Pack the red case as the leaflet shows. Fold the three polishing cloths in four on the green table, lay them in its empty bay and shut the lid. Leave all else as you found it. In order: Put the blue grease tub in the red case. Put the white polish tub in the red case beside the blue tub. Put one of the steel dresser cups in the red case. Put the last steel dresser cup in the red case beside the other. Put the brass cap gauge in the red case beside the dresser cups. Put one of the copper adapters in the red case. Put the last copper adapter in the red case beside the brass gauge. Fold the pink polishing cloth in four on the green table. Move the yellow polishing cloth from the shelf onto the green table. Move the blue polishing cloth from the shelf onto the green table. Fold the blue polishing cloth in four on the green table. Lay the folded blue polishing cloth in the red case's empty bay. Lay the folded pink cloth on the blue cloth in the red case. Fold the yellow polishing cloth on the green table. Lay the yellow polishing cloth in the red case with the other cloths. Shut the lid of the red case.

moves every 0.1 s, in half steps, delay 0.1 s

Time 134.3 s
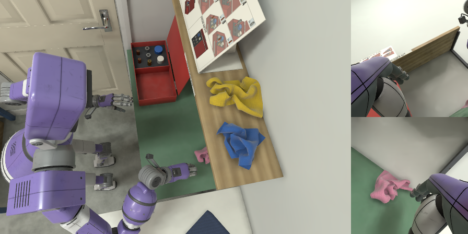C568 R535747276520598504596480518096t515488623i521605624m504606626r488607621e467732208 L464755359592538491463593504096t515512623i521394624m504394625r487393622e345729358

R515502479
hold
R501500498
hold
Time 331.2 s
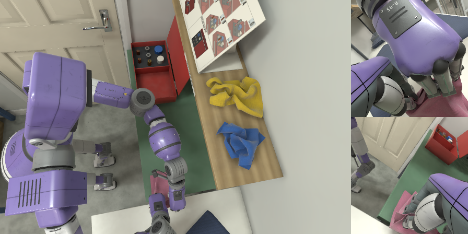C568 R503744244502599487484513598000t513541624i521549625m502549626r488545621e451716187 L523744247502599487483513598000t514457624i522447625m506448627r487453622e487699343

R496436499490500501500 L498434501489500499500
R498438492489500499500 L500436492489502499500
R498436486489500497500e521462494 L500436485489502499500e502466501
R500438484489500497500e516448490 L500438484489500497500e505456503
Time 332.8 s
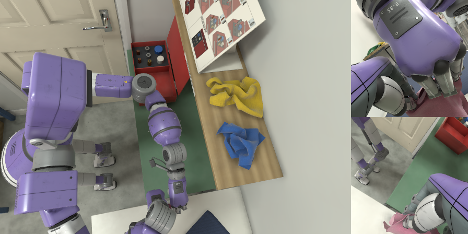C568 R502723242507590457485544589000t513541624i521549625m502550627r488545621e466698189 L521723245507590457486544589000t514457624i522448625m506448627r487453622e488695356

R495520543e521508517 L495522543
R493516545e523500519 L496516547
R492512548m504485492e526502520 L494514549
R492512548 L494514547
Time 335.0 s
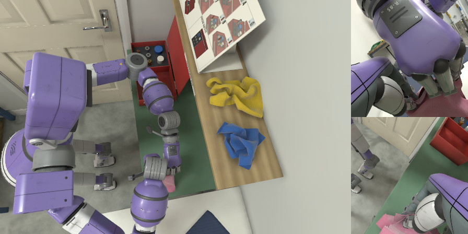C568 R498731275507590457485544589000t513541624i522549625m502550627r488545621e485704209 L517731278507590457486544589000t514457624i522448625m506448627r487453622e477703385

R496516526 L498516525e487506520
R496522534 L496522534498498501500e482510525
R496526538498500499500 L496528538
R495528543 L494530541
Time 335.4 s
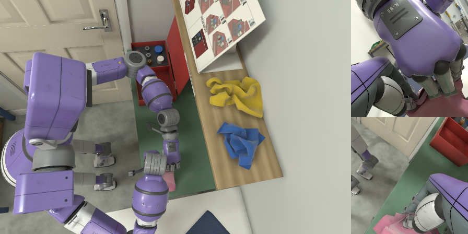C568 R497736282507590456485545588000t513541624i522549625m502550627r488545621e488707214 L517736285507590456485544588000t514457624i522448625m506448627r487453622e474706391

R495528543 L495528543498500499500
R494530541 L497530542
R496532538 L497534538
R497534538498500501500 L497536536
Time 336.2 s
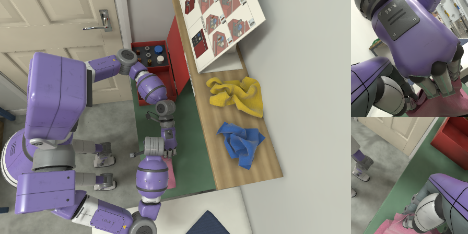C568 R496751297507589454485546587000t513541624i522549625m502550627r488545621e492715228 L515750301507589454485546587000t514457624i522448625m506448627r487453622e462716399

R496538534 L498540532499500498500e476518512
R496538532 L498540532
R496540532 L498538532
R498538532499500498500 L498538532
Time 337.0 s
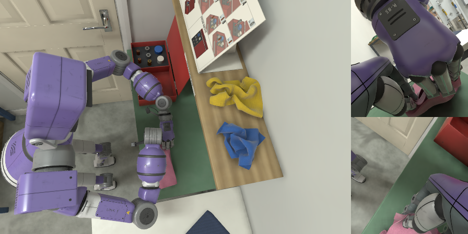C568 R495766310508588453486547587000t513541624i522549625m502550627r488545621e491723240 L514766314508588454486547587000t514457624i522448625m506448627r487453622e453724402

L500510506
hold
R500500500
hold
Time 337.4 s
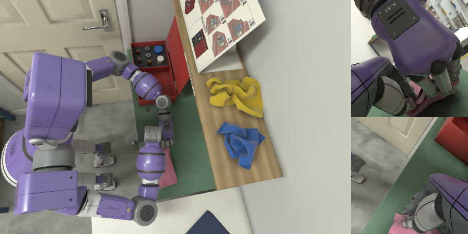C568 R495767311508588454486547587000t513541624i522549625m502550627r488545621e491724240 L514767314508589454485547587000t514457624i522448625m506448627r487453622e453724402

hold
R501496496504500501500 L503496495502500501500
R502490491509500502500 L503492489507500502500
R502482483515500502500 L505484480513500503500
R504476476519500503500 L508480473519500503500
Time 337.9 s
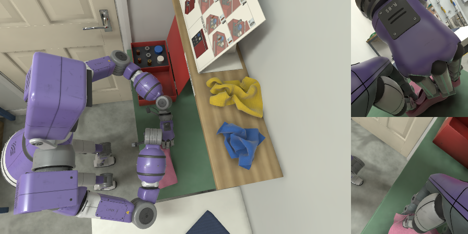C568 R495765309507591459485541590000t513541624i522549625m502550627r488545621e490724236 L515766312507591459485542590000t514457624i522447625m506448627r487453622e456721402

R505472472524500504500 L510478468524500504500e550450485
R505474472524498504500 L510480468524500504500e551450481
R508480467524498504500 L511484470521498503500
R507486465524500504500i496476487 L509488471519498503500
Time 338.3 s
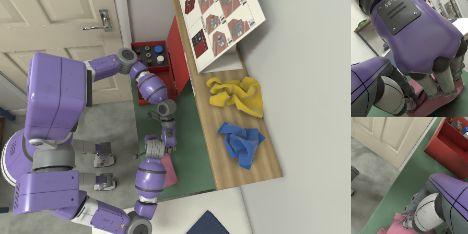C568 R497760304505597476483524596000t513541624i522549625m502549627r488546621e485723223 L516762306504597474483526595000t514457624i522447625m506448627r487453622e466712398

R508490461524500504500 L510492468519500503500
R510494458524500504500 L510496468519500503500
R510496458522500505500 L511498470517500504500
R508496461522500505500e461484444 L511498470517500502500
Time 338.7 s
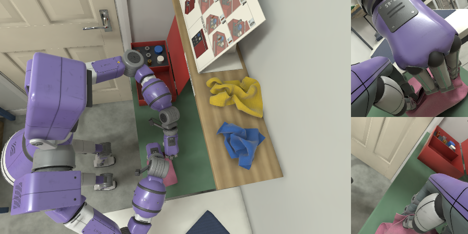C568 R499759295501600495483505598000t513541624i521548625m502549627r488546621e477722209 L518760299501599489483511598000t514457624i522447625m506448627r487453622e474706390

R508496461522500505500 L509500471517500502500
R510498458522500505500 L511500470517500502500
R510504458522500505500 L509506471517500504500
R510508460522502505500 L509506471517500502500
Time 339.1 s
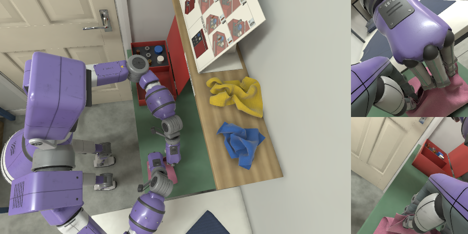C568 R501759287498599512483488598000t513541624i521548625m502549627r487547622e468719199 L520760293499600502483498598000t514457624i522447625m506447627r487453622e480702380

R510512460522502505500 L511508470515500502500
R508514461519500503500 L509510471515500502500
R510516460519500503500 L509512471515500502500e520484449
R510518460520500505500 L509512471515500502500
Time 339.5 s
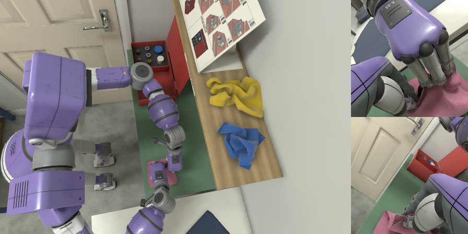C568 R503761281496597525483474595000t513541624i521548625m502549627r487547622e461718193 L521761287498599511483489598000t514457624i522447625m506447627r487453622e485700369

R508518461520502505500 L509512473515502502500t507463478
R508518461519502503500 L509512473515502502500
R509520463517500504500 L508514475513500501500
R507524463516500504500 L508516475513500501500
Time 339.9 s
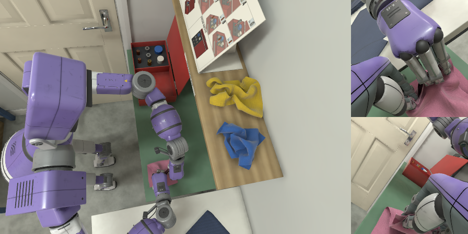C568 R504764273494592539484460590000t513541624i521548625m502549627r487548622e456720191 L523764281496598521483479596000t514457624i522447625m506447628r487453622e487698357

R505524466516500504500 L510518477513500501500i497523488
R506522467513500503500 L509518479513500501500
R504518474511500501500 L507514486509500502500e498516461
R502514483507500502500 L504510493506500500500e496518476
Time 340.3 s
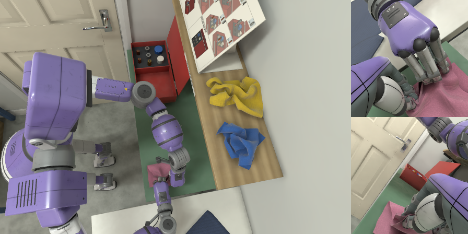C568 R506768267492587548485451586000t513541624i521548625m502549627r487549622e454722192 L524766276494596529483471594000t514457624i522447625m506447628r487453622e487700347

R500508492
L503504503502502499500
hold
Lm499517490
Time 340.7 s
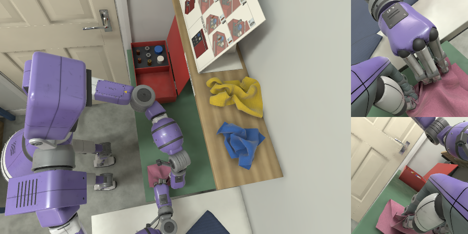C568 R506769267492586550485450585000t513541624i521548625m502549627r487549622e454723192 L524767275495595530484470594000t514457624i522447625m506447628r487453622e487701346

hold
L502502506
L500500500500500500500t507463478
hold
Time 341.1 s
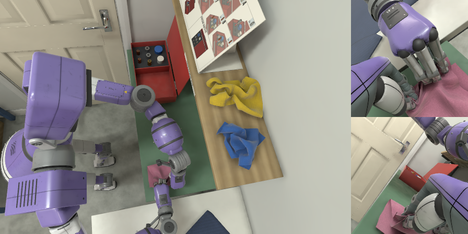C568 R506769267492586550485450585000t513541624i521548625m502549627r487548622e454723192 L524767275495595530484470594000t513456623i522447625m504447628r487453622e487701345

hold
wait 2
Lt506472485i498517492m501511493r500496500
Lt503495496i499500498m500496498r499485501
Lt502516501i500486500m500486498r500477502
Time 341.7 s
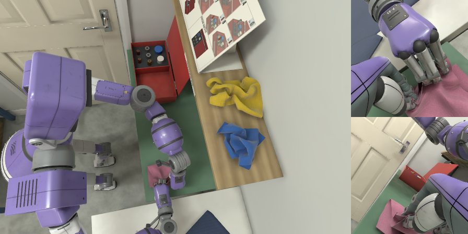C568 R506769267492586550485450585000t513541624i521548625m502549627r487547622e454723192 L524767275495595530483470594000t513456623i520445625m505445627r487448622e487701345

Lt502521501i501484500m499486499r500485500
Lt501521502i501485500m500487499r501492498
Lt500509500i500494500m500494499r501496498
Lt500502500i500499500
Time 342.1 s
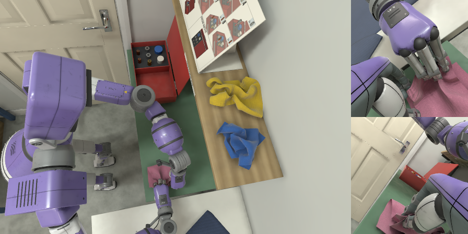C568 R506769266492587549485450585000t513541624i521548625m502549627r489542619e453723192 L524767275495595530484470594033t515477624i521429625m504430625r488431621e487701346

Li500501500
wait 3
L501494502498500501500
R499502498 L502486506496500499500
R498504499502502499500 L502474506493500498500
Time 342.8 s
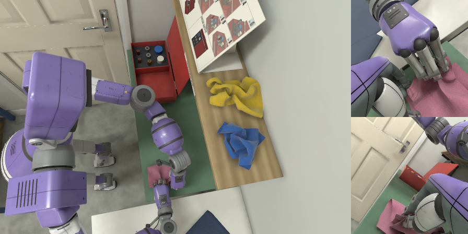C568 R506769266492587549485450585000t513541624i521548625m502549627r489542619e453723192 L524766276495596529484471594032t515477624i521429625m504429625r488429621e487701347

R497506497504502501500 L499462504489500499500
R497504497504500501500 L498458509487500499500
R498504499504500501500 L496462517487498497500
R498506499504500501500 L495466528487496497500
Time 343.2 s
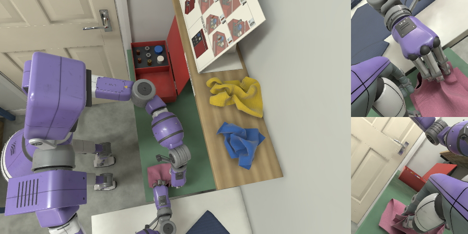C568 R505770266492585552486447584000t513541624i521548625m502549627r489542619e452723192 L524757278497598520483480596032t515477624i521429625m504429625r488429621e487699355

R495506497504500501500 L493470537485496498500
R495506497504500501500 L494474539485494498500e489494567
R497506497504500501500 L492476541485494498500
R497506497504500501500 L492476541485494498500
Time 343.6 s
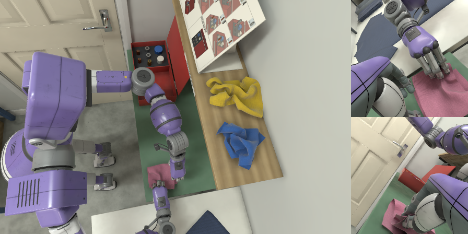C568 R504771265491583554486445582000t513541624i521548625m502549627r489542619e452725192 L523752284498599510479490597032t515477624i521430625m504429625r488429621e485698370

R498506499504500501500 L493478537487494497500
R498504499 L495484528491496498500
L498490517494498500500
L500496508
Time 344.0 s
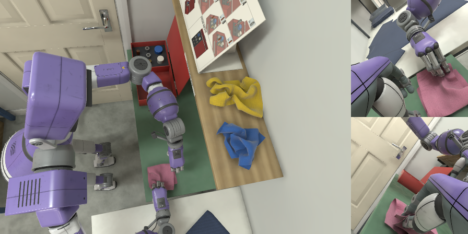C568 R504772265491582556487443581000t513541624i521548625m502549627r489542619e451725192 L522748291500600501475499597032t515477624i521430625m504429625r488429621e481698379

hold
hold
R500500500502500499500
hold
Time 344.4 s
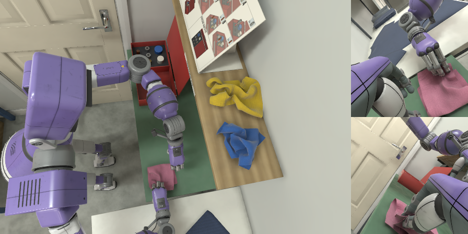C568 R504772265491582557487443581000t513541624i521548625m502549627r489542619e451725192 L522748292500600501475499597032t515477624i521430625m504429625r488429621e481698379

hold
hold
Rt506529486i498486493m502493495r499506502
Rt503505496i499504499m501508498r499515502
Rt502488500i500516501m501515499r499525503
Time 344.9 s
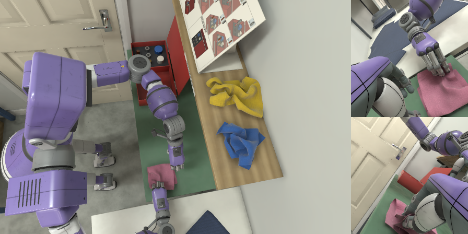C568 R504772265491582557486442581000t512541623i521552625m503554625r488552621e451725192 L522748292500600501475499597032t515477624i521430625m504429625r488429621e481698379

Rt503484500i500518500m501514499r500518501
Rt502483501i500516500m502512500r500510500
Rt500493501i500506500m501505500r500503500
Rt500499500r500502500
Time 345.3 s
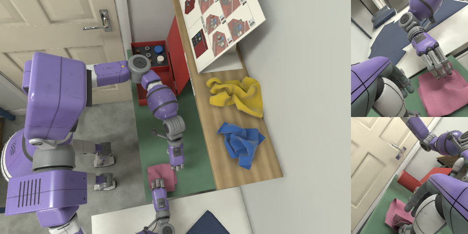C568 R504772265491582557486442581028t515524624i521569625m504568625r487567622e451725193 L522748292500600501475499597032t515477624i521430625m504429625r488429621e481698379

hold
Ri500499500
Rt500501500
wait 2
R501496496
R500488492
R501476487
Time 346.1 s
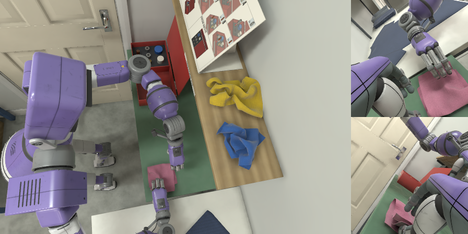C568 R504771264491582557486442581026t515526624i521567625m504568625r488568622e451725192 L522748292500600501475499597032t515477624i521430625m504429625r488429621e481698379

R502468483498500501500
R503462481496502501500
R503460481496504501500
R504458484494506500500
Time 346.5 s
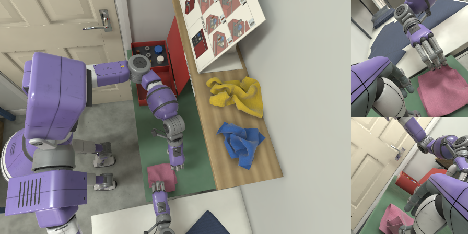C568 R504763260492583555488444582026t515526624i521567625m504568625r488568622e450719188 L522748292500600501475499597032t515477624i521430625m504429625r488429621e481698379

R505458488489510499500
R505456488487512499500
R505456488487512499500e494444477
R508456490489512499500
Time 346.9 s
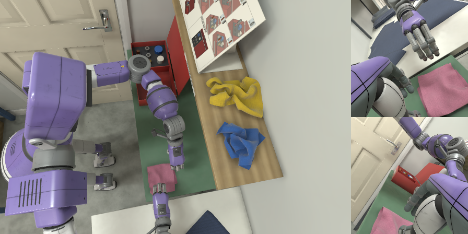C568 R506754257496588548494452587026t515526624i521567625m504568625r488568622e448709183 L522748292500600501475499597032t515477624i521430625m504429625r488429621e481698379

R506460492489512499500
R504470493492510500500
R503482495496506499500
R501490498
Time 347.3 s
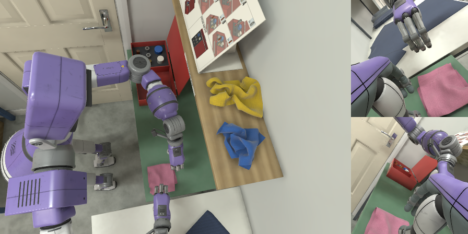C568 R507748256500591543500457591026t515526624i521567625m504568625r488568622e446701181 L522748292500600501475499597032t515477624i521430625m504429625r488429621e481698379

hold
hold
hold
R505492505500506500500t500494500i500506500m500506500r500506500 L496496509498498499500t500506500i500494500m500494500r500493500
R513482509500512500500t500492500i500508500m500508500r500508500 L491492523493496498500t500507500i500493500m500493500
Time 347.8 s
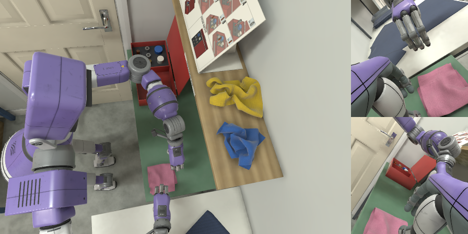C568 R508747256501590543502457590029t515525624i521569625m504569625r488570622e446700180 L521747292500600500475500597035t515478624i521428625m504428625r488427621e481698380

R521466515502518499500m500506500r500506500 L487488538489494497500
R529452523502526499500 L485484554486492495500
R534444526504532499500 L481482563486490495500e453498572
R536440528504534499500 L480480565484490496500
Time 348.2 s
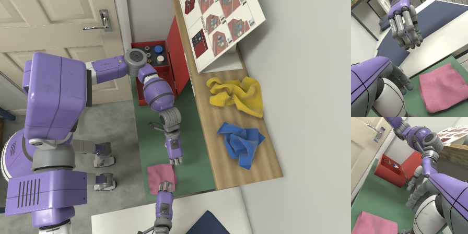C568 R513739259507590543516457589041t515519624i521575625m504575625r488575622e446696180 L519745301503600492470508595046t515483624i521423625m504423625r488422621e473699394

R536440528504534499500 L479480563484490496500
R533440533505534497500 L479484561486490495500
R527436539505532497500 L478486559488490495500
R516436547507532496500 L479490555489490497500
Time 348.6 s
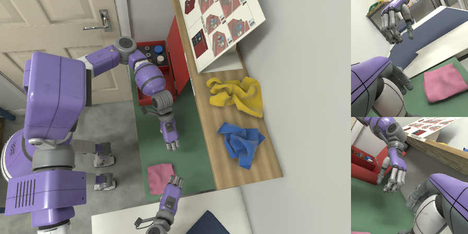C568 R521726266520589542536454581041t515519624i521575625m504575625r488575622e447694180 L515740314508598482464520591046t515484624i521423625m504422625r488422621e460700408

R510430555509532494500 L481494553491488496500
R505428561509532494500 L481494553491486496500
R504430561509530494500 L480496549493486498500
R506426563510532491500 L478496551493486498500
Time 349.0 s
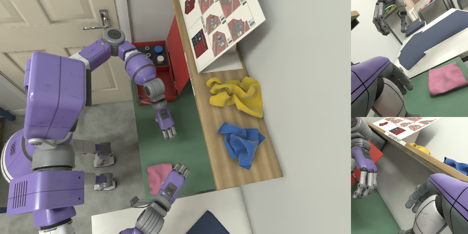C568 R523709279534585540553447566041t515519624i521575625m504575625r488575622e454698183 L510739327514596476455528585046t515484624i521423625m504422625r488422621e447700417

R507428560508534492500 L480496549493488496500e440484532
R507428560509534494500 L480496549493488496500
R506430563508532492500 L481496546493488498500
R505432565508530492500 L481498544495488497500
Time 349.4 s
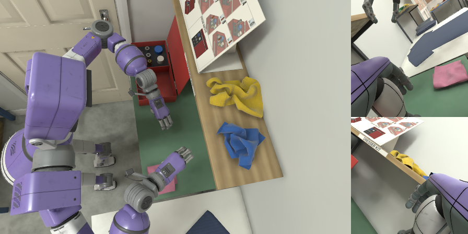C568 R525693292548580536564440549041t515519624i521575625m504575625r488575622e475708199 L506738337519594472448533579046t515484624i521423625m504422625r488422621e434697423

R504434569506528492500 L484500541495490497500
R500438570504528491500 L487500537498492499500
R499438575504528491500 L486500535498494499500
R498442573502526491500 L486500533498494499500
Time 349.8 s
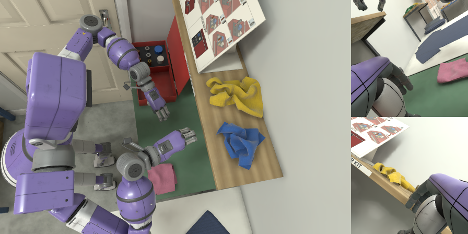C568 R526679307560575528568434532041t515519624i521575625m504575625r488575622e495703225 L503737345522593471444536574046t515484624i521423625m504422625r488422621e424694426

R503444574502526491500e543434619 L487500530498494499500
R508446577502526491500 L490500525498494499500
R515456575500524494500 L492502517
R523468571499520498500e507444581 L496502509500498500500
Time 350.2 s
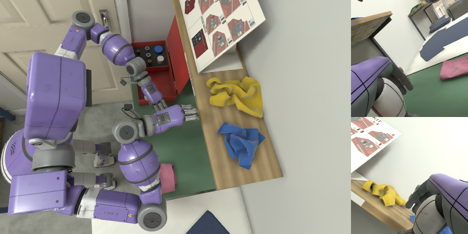C568 R528668323568571517569430518041t515519624i521575625m504575625r488575622e502689250 L501738351524592471441538571046t515484624i521423625m504422625r488422621e418692427

R522478554499514498500e500442549
R517488535501510498500e498454525
R510496516e498474509
R503498505e500494500
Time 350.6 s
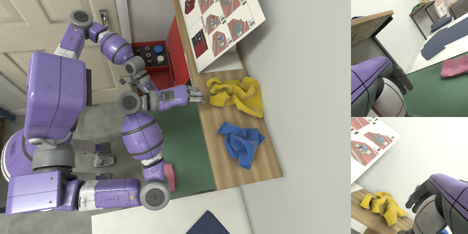C568 R532664331570571511570429511041t515519624i521575625m504575625r488575622e502680258 L501738351524593471441538571046t515484624i521423625m504422625r488422621e417692427

Re499498498
hold
hold
hold
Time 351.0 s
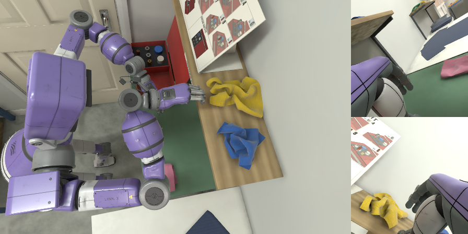C568 R532664331570571511570429512041t515519624i521575625m504575625r488575622e502679257 L501738351524592471441538571046t515484624i521423625m504422625r488422621e417692427

R504500499500496500500t500495500i500505500m500505500r500505500
R510498497500490500500
R517498494499480502500m500504500r500504500
R523498492499474502500t500498500
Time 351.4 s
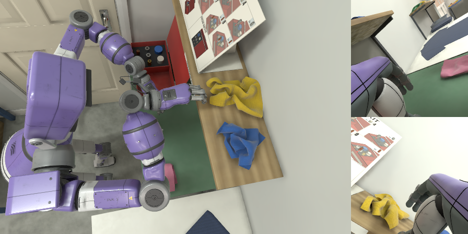C568 R534664331569571515569429515050t515515624i521580625m504579625r488580622e502681253 L501738351524592471441538571046t515484624i521423625m504422625r488422621e417692427

R527498493501470502500
R527496493502468499500
R529496492500468500500
R529496492501468502500
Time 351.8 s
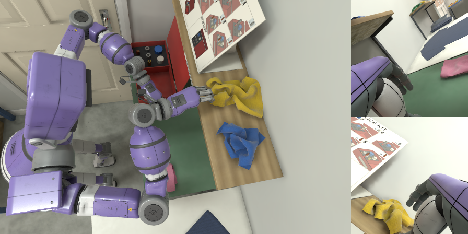C568 R539663330563572529565430531051t515513624i521580625m504580625r488580622e502686243 L501738351524592471441538571046t515484624i521423625m504422625r488422621e417692427

R529498492501468502500
R530500494501468502500
R531504498501468502500
R533506502501466502500
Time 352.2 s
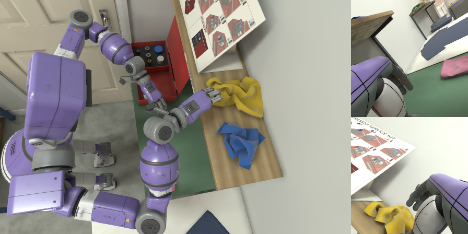C568 R546663329552573545555432548052t515513624i521580625m504580625r488581622e500689235 L501738351524592471441538571046t515484624i521423625m504422625r488422621e417692427

R536510505499468502500
R537510507499468502500e498496492
R534512505498472501500e499494498
R530514505500476500500
